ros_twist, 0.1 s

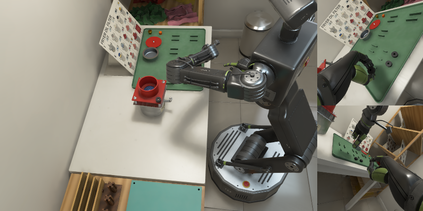R 256 -120 824, 56 0 -83, 83 0 56, 0, tips 33 78 94, 29 110 121, 6 40 64, -10 38 58, -22 38 55. L 448 -5 841, 0 0 -100, -100 -6 0, 20, tips 15 -31 124, 23 -66 125, 6 -66 125, -10 -41 57, -21 -41 52. Base. Camera -161 921 2087, 41 -40 -82, -79 -61 -9

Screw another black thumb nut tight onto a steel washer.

right_twist: {linear: {x: 0.000, y: 0.000, z: 0.000}, angular: {x: 0.00, y: 0.00, z: 0.00}}
right_gripper: {position: 0.000}
right_thumb: {thumb_x: 0.000, thumb_y: 0.000, thumb_z: 0.000}
right_index: {index_x: 0.000, index_y: 0.000, index_z: 0.000}
right_middle: {middle_x: 0.000, middle_y: 0.000, middle_z: 0.000}
right_ring: {ring_x: 0.000, ring_y: 0.000, ring_z: 0.000}
right_little: {little_x: 0.000, little_y: 0.000, little_z: 0.000}
left_twist: {linear: {x: 0.046, y: 0.182, z: 0.201}, angular: {x: 0.00, y: 0.00, z: 0.20}}
left_gripper: {position: 0.005}
left_thumb: {thumb_x: 0.000, thumb_y: 0.000, thumb_z: 0.000}
left_index: {index_x: 0.000, index_y: 0.000, index_z: 0.000}
left_middle: {middle_x: 0.000, middle_y: 0.000, middle_z: 0.000}
left_ring: {ring_x: 0.000, ring_y: 0.000, ring_z: 0.000}
left_little: {little_x: 0.000, little_y: 0.000, little_z: 0.000}
cmd_vel: {linear: {x: 0.000, y: 0.000}, angular: {z: 0.00}}
